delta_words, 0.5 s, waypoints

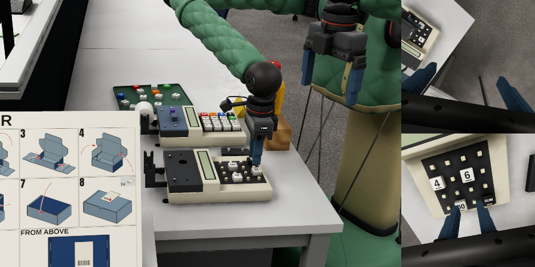R 171 631 1211, 0 100 0, -12 0 99, 30. L 268 357 986, 0 100 0, 55 0 -84, 110. Base. Camera 711, 2 43 90, 100 -5 0

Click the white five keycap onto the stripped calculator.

R left 46 up 14 away 114 cw 8 L left 1 tipaway 0 B500500500
